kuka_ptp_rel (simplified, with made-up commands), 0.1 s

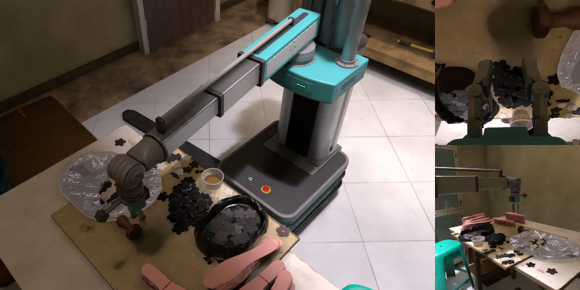R joints -8 187 209 0 -90 8, 918 122 149, 0 0 -100, 1 -100 0, 28. Torso joints 526. Camera 1201 710 1026, -51 -51 -70, -70 71 0

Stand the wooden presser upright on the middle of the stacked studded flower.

PTP_REL {A1 0.06, A2 -0.1, A3 -0.2, A4 0.00, A5 -0.01, A6 0.69}
